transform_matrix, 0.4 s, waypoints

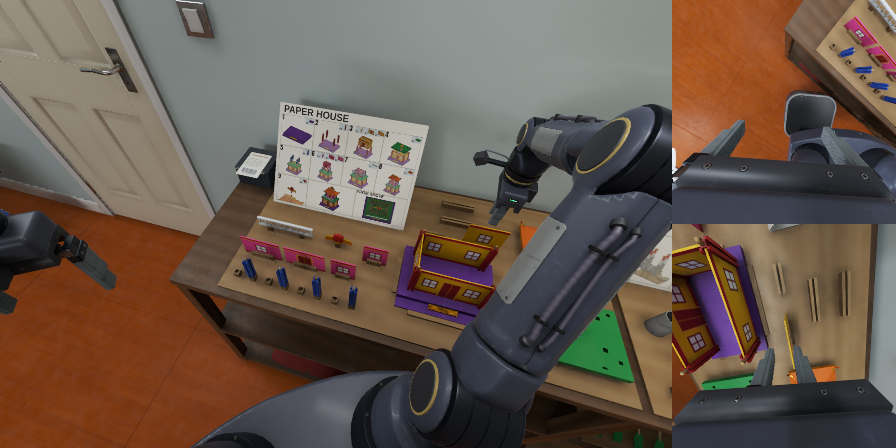R 398 -536 161, -1 1 -100, 77 -64 -1, 26. L 324 277 362, 0 0 -100, 0 -100 0, 110. Base. Camera 45 -23 726, 60 -18 -78, -29 -96 0
right matrix: 0.638 0.770 -0.005 0.398 0.770 -0.638 0.006 -0.536 0.001 -0.008 -1.000 0.161; gripper: 0.026
left matrix: 1.000 0.000 -0.002 0.324 0.000 -1.000 0.000 0.277 -0.002 0.000 -1.000 0.362; gripper: 0.110
base: 0.000 0.000 0.000

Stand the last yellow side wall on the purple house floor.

right matrix: 0.541 0.841 -0.004 0.399 0.841 -0.541 -0.001 -0.553 -0.003 -0.003 -1.000 0.127
left matrix: 1.000 0.000 -0.001 0.324 0.000 -1.000 0.000 0.277 -0.001 0.000 -1.000 0.362
